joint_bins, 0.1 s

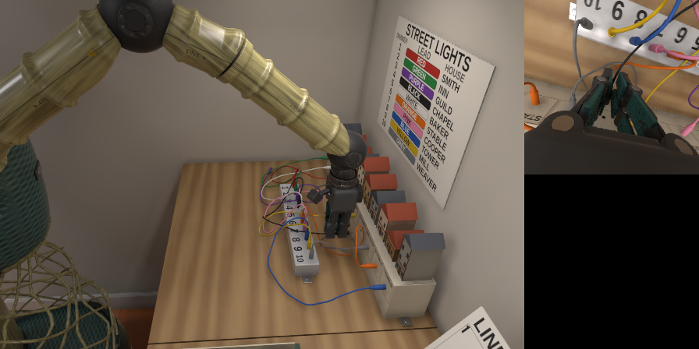R joints 128 5 -6 78 2 -48 5, 890 -328 83, 2 1 -100, 25 97 1, 10. Torso joints 558. Base. Camera 483 -939 718, 27 79 -55, 95 -32 1

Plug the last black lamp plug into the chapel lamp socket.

127 128 128 127 128 127 128 0 128 128 128 128
